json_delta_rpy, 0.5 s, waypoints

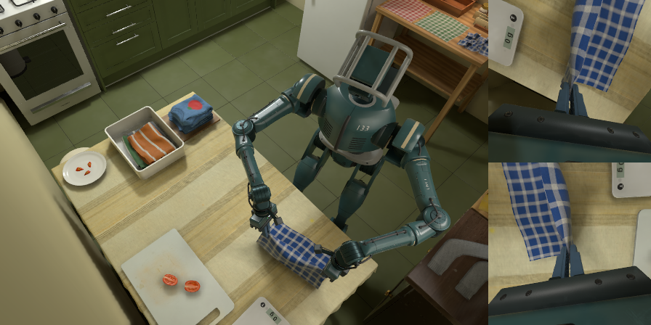R 572 -48 898, 13 27 -95, 99 -3 13, 5. L 572 208 894, 11 -19 -98, -99 -1 -11, 5. Base. Camera 1090 219 2180, -47 -34 -82, -59 80 1

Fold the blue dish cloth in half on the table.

{"right": {"position": {"x": -52.7, "y": -4.2, "z": -37.8}, "rotation": {"roll": 0.4, "pitch": 7.1, "yaw": -0.1}}, "left": {"position": {"x": -43.3, "y": -4.3, "z": -37.7}, "rotation": {"roll": 0.1, "pitch": 6.9, "yaw": -3.7}}, "base": {"forward": 0.0, "left": -0.1, "turn_left": 0.0}}
